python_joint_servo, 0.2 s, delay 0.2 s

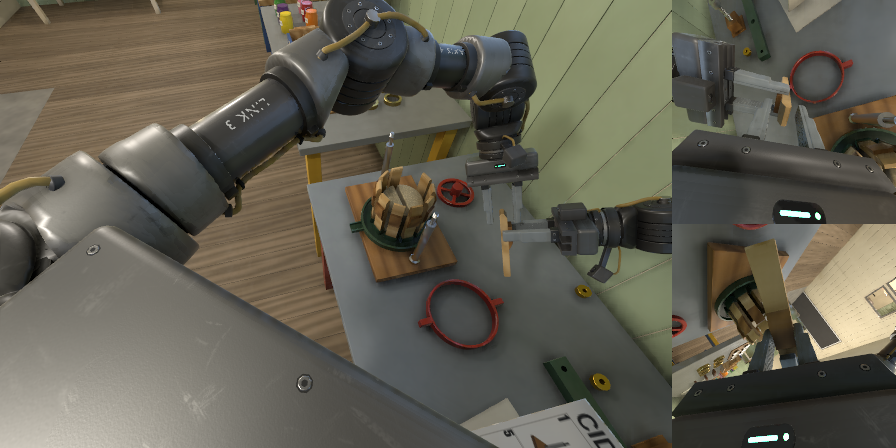R joints 89 39 -115 86 -15 47 -94, 545 -123 214, -19 87 -45, -91 2 42, 27. L joints 97 -7 -115 51 -50 55 -8, 556 -99 236, -38 -49 -79, -21 87 -44, 34. Torso joints 737. Base. Camera 114 34 682, 50 27 -82, 47 -88 0
right.servo_j([1.548, 0.687, -2.013, 1.506, -0.260, 0.827, -1.645])
right.gripper.move(0.027)
left.servo_j([1.692, -0.129, -1.999, 0.891, -0.878, 0.960, -0.143])
left.gripper.move(0.034)
torso.move(0.737)
base.move(0.000, 0.000, 0.000)

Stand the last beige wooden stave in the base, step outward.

right.gripper.move(0.000)
left.servo_j([1.692, -0.131, -1.998, 0.890, -0.878, 0.958, -0.141])
left.gripper.move(0.000)
